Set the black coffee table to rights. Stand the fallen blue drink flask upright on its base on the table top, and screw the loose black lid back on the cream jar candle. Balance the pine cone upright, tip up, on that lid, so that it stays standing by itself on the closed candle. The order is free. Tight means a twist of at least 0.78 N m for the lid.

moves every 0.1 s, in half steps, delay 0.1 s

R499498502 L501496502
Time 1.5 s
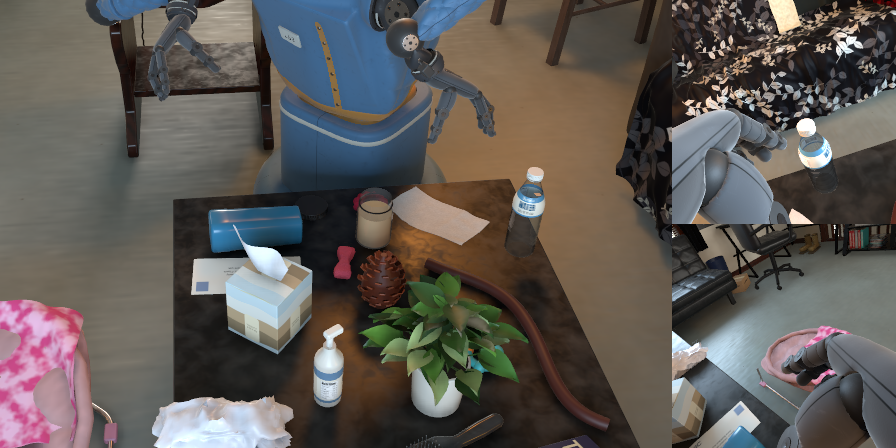C540 R436734636551564443419515443096t517487622i529606624m506607625r482607621e378735720 L572739599509596473404500471096t517513622i529394624m506393625r482393621e601656638

L499498502498498506500
L498498499496496514500
R501496502 L499500496494492521500
L499500496492490529500
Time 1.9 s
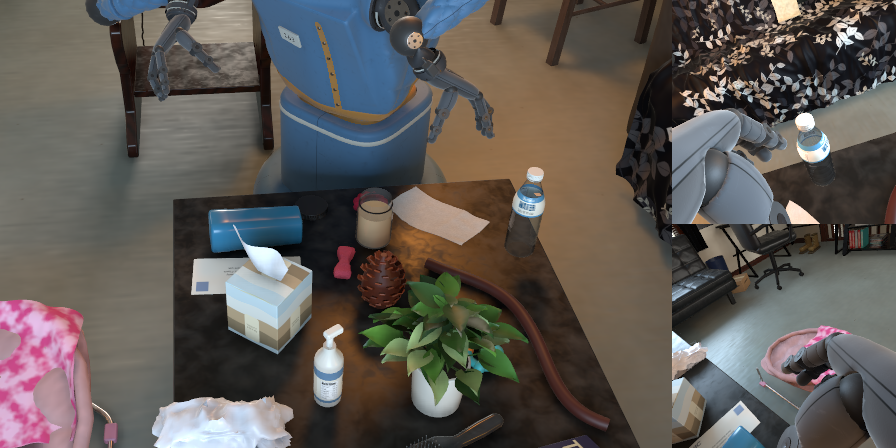C540 R436734636551564443419515443096t517487622i529606624m506607625r482607621e378735720 L571739599501596471406491468096t517513622i529394624m506393625r482393621e604658641

L497500495493488533500
L495502495495486534500
L493504494497486534500
L491506495497486534500
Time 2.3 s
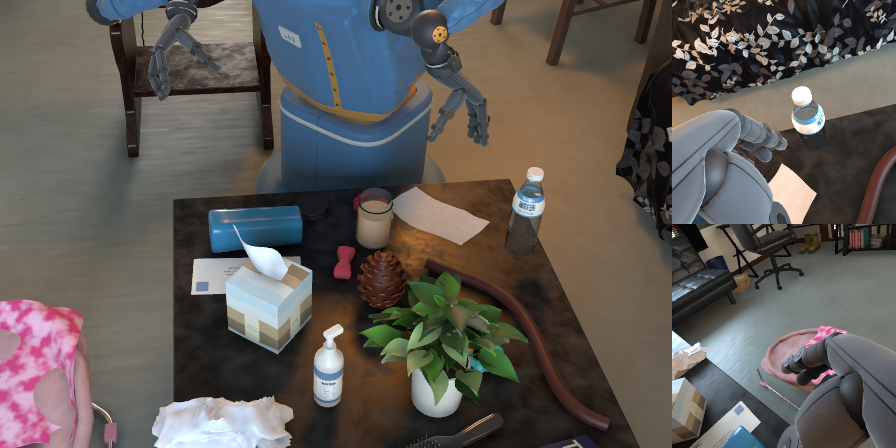C540 R436734636551564443419515443096t517487622i529606624m506607625r482607621e378735720 L569740597479592466415466459096t517513622i529394623m506393625r482393621e613663650

L488506497499484535500
L486508498503484534500
L484510498505484535500
L482512499508484533500
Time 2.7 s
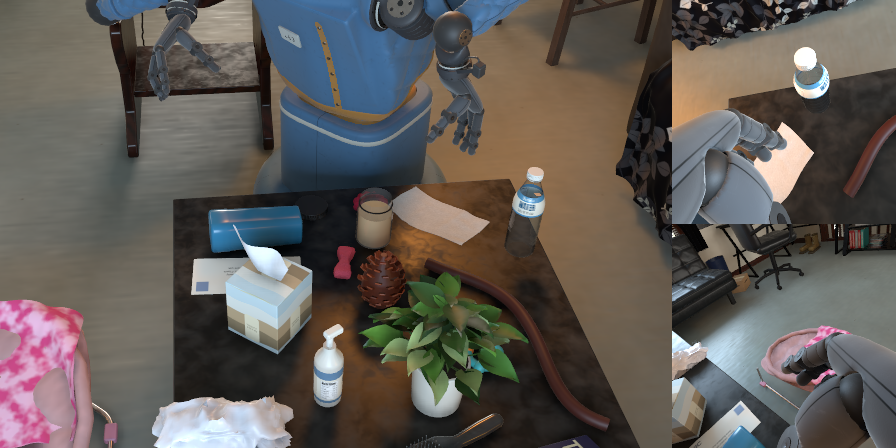C540 R436734636551564443419515443096t517487622i529606624m506607625r482607621e378735720 L566742596462585463430448450096t517513622i529394623m506393625r482393621e617667654

L477514502510482532500
L472518505512482530500
L465522505515482527500
L461526508520480524500
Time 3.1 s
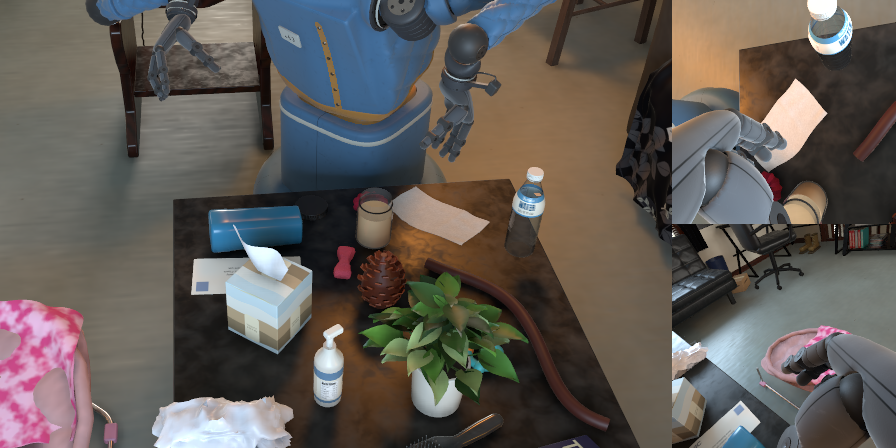C540 R436734636551564443419515443096t517487622i529606624m506607625r482607621e378735720 L559747596447577464455439435096t517513622i529394623m506393625r482393621e620674653

L451532514523480521500
L443534518527480516500
L436538522528480510500
L429542526531478502500
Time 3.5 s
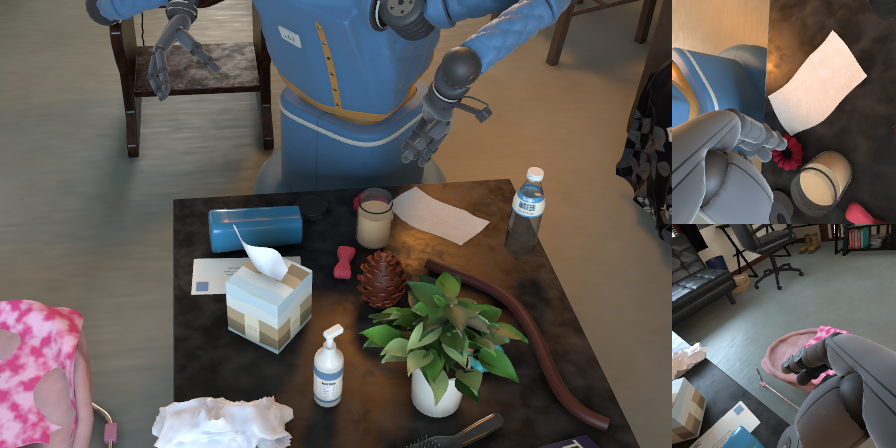C540 R436734636551564443419515443096t517487622i529606624m506607625r482607621e378735720 L548754599443576470472447420096t517513622i529394623m506393625r482393621e620678645

L423546531530478496500
L423546533528480489500
L425544533525482484500
L427542534524482482500
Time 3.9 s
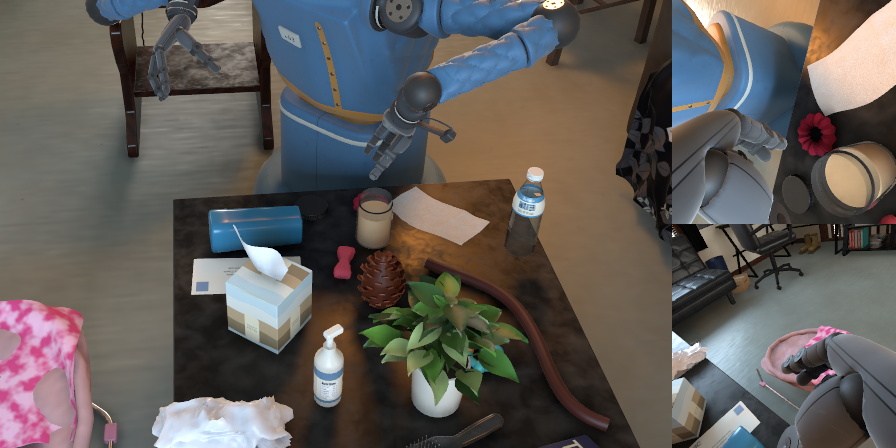C540 R436734636551564443419515444096t517487622i529606624m506607625r482607621e378735720 L532765606451585479483467407096t517513622i529394623m506393625r482393621e615692626

L428540534521482477500e434676430
L428540534519482474500e410658440
L426540536518482472500e396624449
L427542538519482470500e391598458
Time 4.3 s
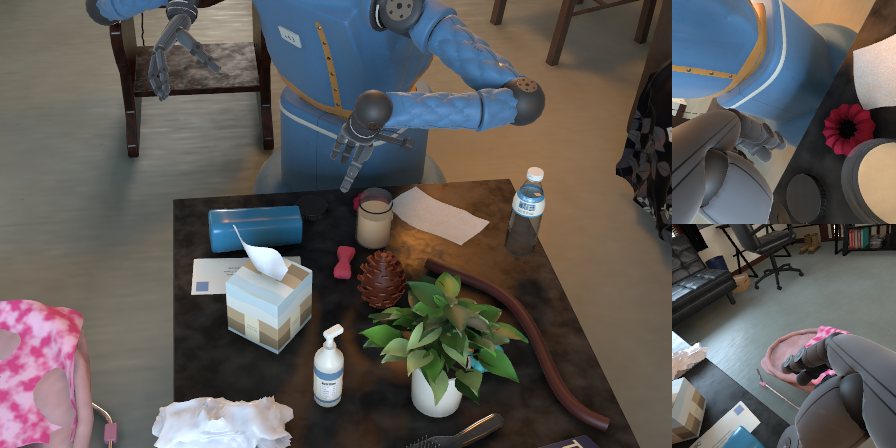C540 R436734636551564443419515443096t517487622i529606624m506607625r482607621e378735720 L516775613470595489492485401096t517513622i529394623m506393625r482393621e601726611

L430538537514484471500
L435536534512486472500
L446530531511488476500
L461522522507490481500
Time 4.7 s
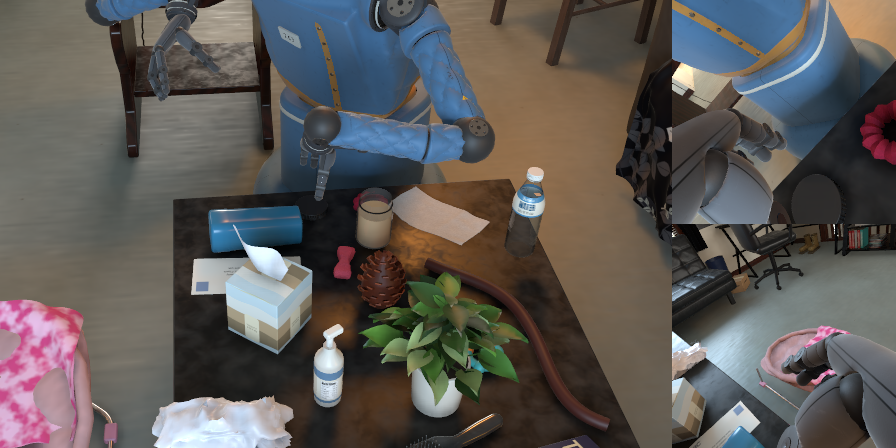C540 R436734636551564443419515444096t517487622i529606624m506607625r482607621e378735720 L501785621495600498502498400096t517513622i529394623m506393625r482393621e574746603

L477512515505494489500
L490504506
hold
L499496502500500500500
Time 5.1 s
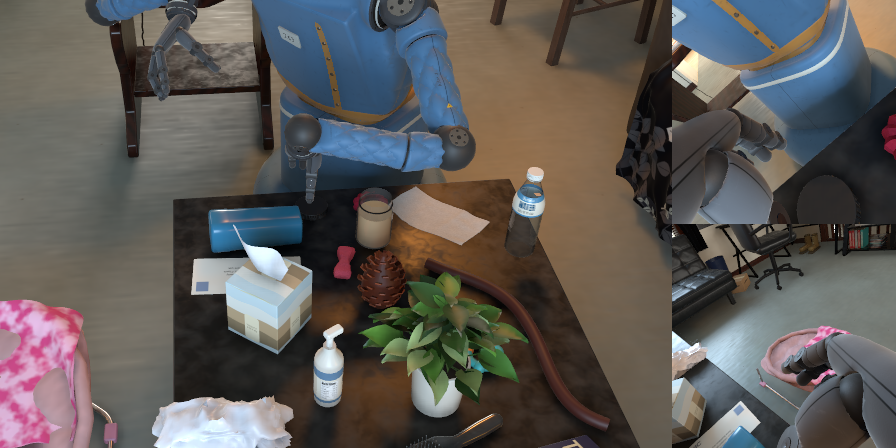C540 R436733636551564443419515443096t517487622i529606624m506607625r482607621e378735720 L498787623500600500505500400096t517513622i529394623m506393625r482393621e570749603

L501496502
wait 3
L501496502
hold
hold
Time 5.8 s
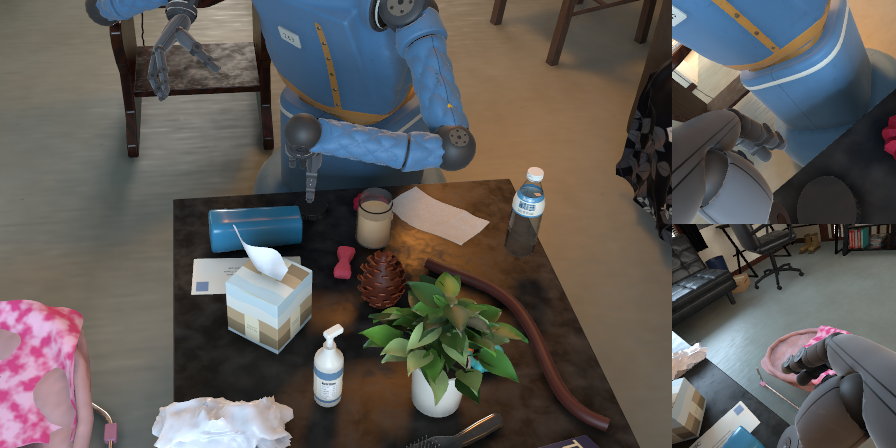C540 R436734636551564443419515443096t517487622i529606624m506607625r482607621e378735720 L498787623500600500505500400096t517513622i529394623m506393625r482393621e570748603

L500496500
Lr500501500
Lr502518501
Lr504547491
Lr505562462
Lr503544447
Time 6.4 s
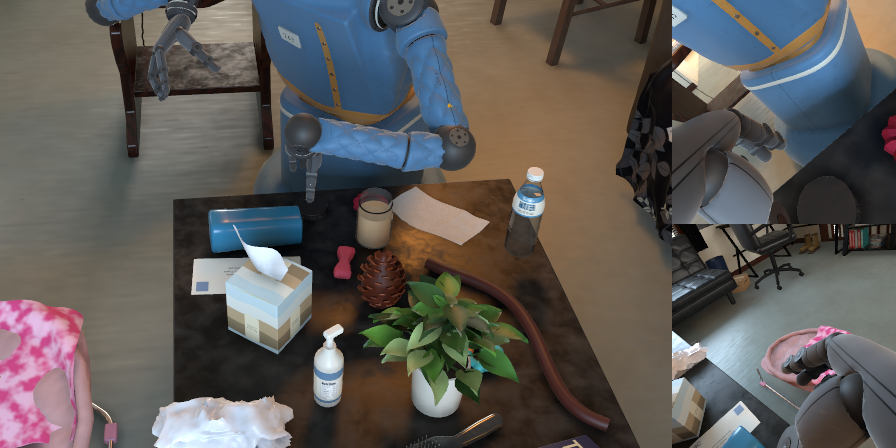C540 R436734636551564443419515443096t517487622i529606624m506607625r482607621e378735720 L498786623500600500505500400096t517513622i529394623m506393625r485429617e570748603

hold
hold
Lr500500495
L501500502t500498501i500502501m500502500
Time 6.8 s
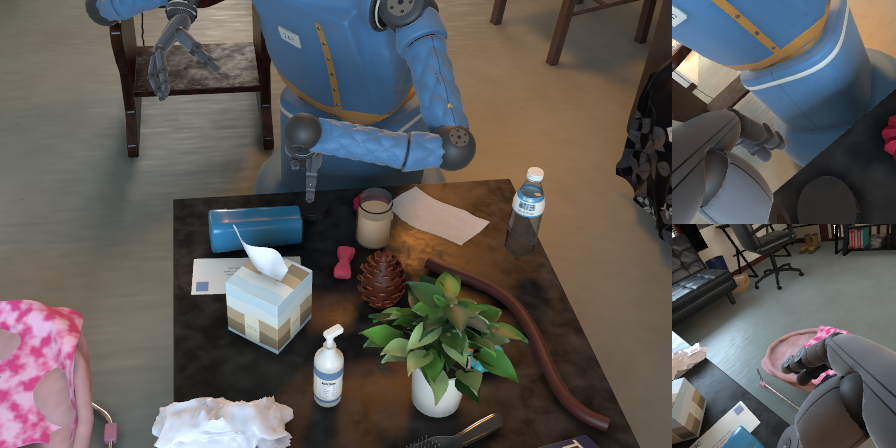C540 R436734636551564443419515443096t517487622i529606624m506607625r482607621e378735720 L498786623500600500505500400096t517513622i529394623m506393625r487460569e570748603

L503514503t500496501i500504501m500505500
L507530506t500496501m500505500
L509546506t500496501i500503500m500504500
L509554506i500502500
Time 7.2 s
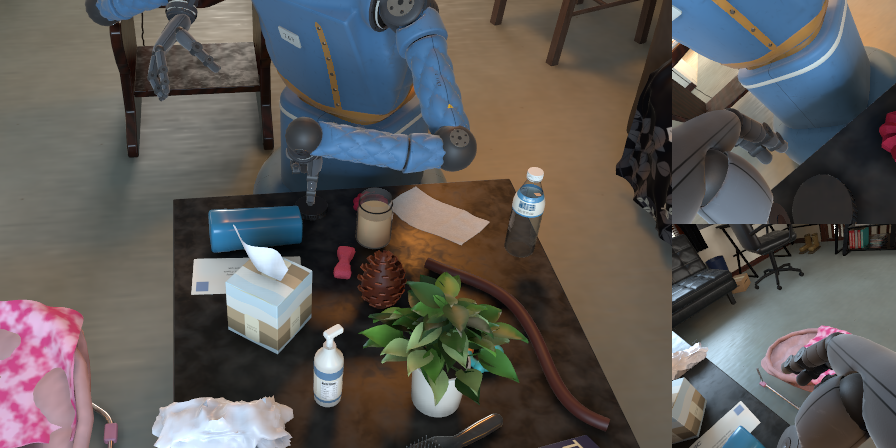C540 R436734636551564443419515443096t517487622i529606624m506607625r482607621e378735720 L499790623500600500505500400095t517509623i529398625m506397625r487460567e570749604

L507548504
L503538503t500496500i500503500m500502500
L501530502t500494500i499506500m500505500
L501524502m500505500
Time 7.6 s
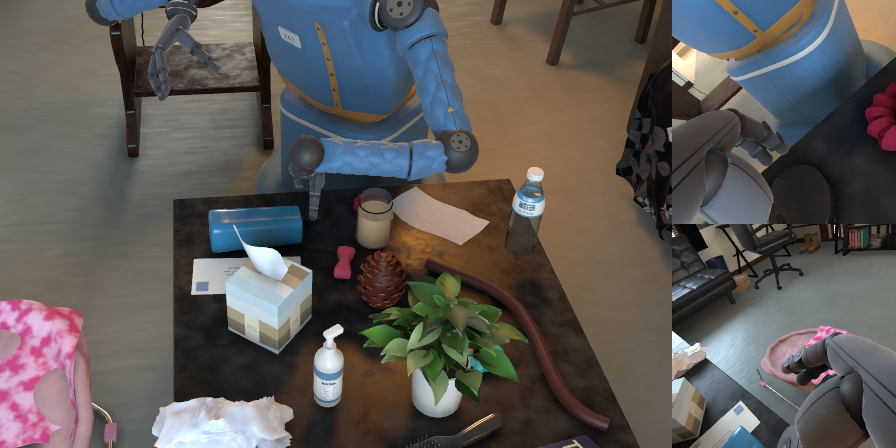C540 R436734636551564443419515443096t517487622i529606624m506607625r482607621e378735720 L500801624500600501505501400089t517506624i528401625m506400625r487460567e572753606

L501514502t500495500i499505500m500505500
Lt500494500i499506500m500505500
Lt500494500m500505500
Lt499495500i499505500m500505500
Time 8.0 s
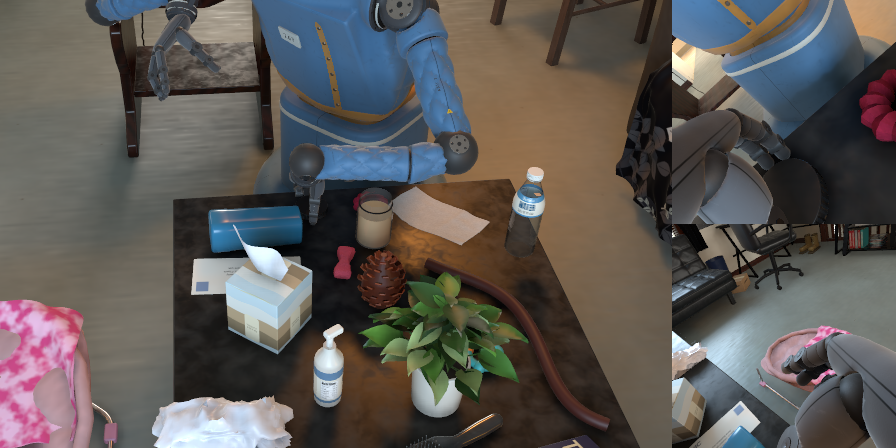C540 R436733636551564443419515443096t517487622i529606624m506607625r482607621e378735720 L500805624500600501505501400075t517499624i528408625m506405624r487460567e572754607

Lt499495500i499505500m500505500
Lt500499500i499505500m500505500
Li500500501m500505500
Li500501500m500500501
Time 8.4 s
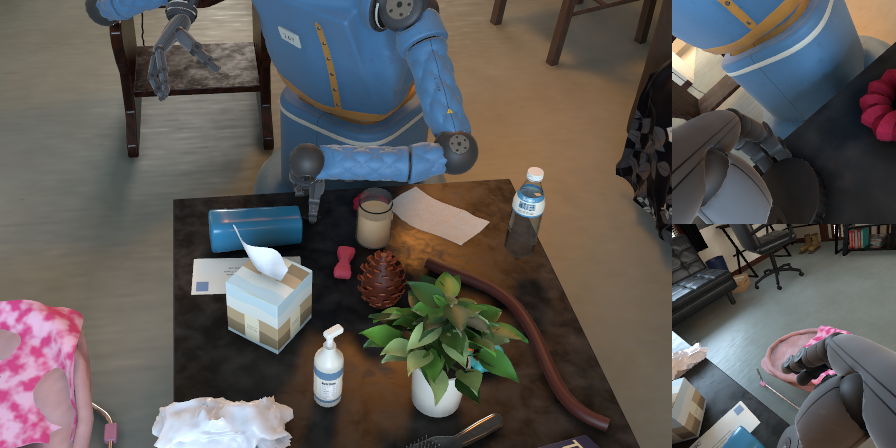C540 R436734636551564443419515443096t517487622i529606624m506607625r482607621e378735720 L500805624500600501505501400067t517496623i527413625m506411624r487460567e572754607

Lt501483500i499508500m500506500r500499498
Lt501467496i499516499m500514498r500500497
R502498501r500499500 L499496502t503454490i498523497m500521495r500500497
R514506495499494498500t500501500i500499500m500499500 L499478502m500522495r500500497
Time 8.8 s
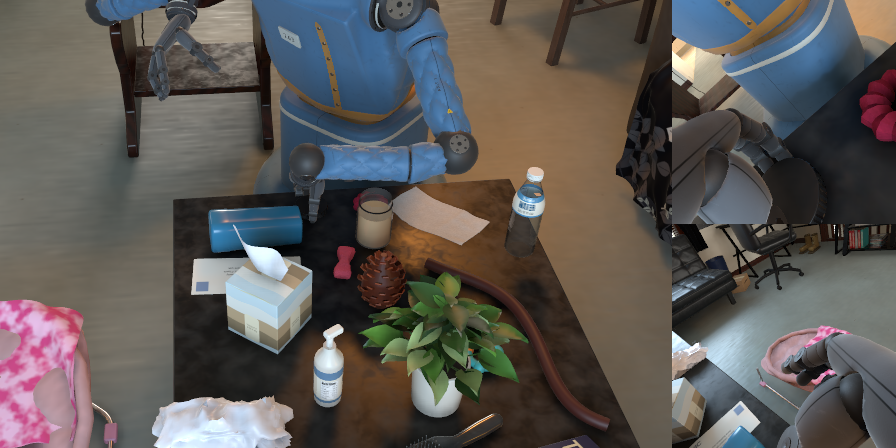C540 R436734636551564443419515443096t517487622i529606624m506607625r482607621e378735720 L500805624500600501505501400064t516493624i527413625m506412625r487460565e572754607

R526518488497486495500 L502456501i498524496m500523495r500500497
R538528481494480490500 L508434492499500502500t505456489i498524497r500500497
R546536475493476488500 L515418483499498504500r500500497
R552540470491472487500 L528414472498496506500
